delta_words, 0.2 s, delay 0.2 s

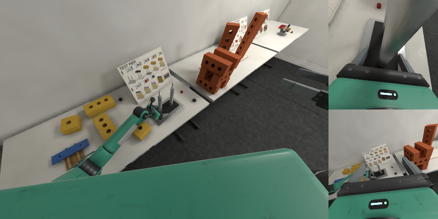R 385 204 270, -53 15 84, 85 8 52, 110. L -16 659 481, 59 60 54, 67 0 -74, 90. Base. Camera 684, 0 80 60, 100 0 0

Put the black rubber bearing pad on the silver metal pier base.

R right 0 tipaway 0 L right 1 down 2 tipaway 0 open 20 B500500500
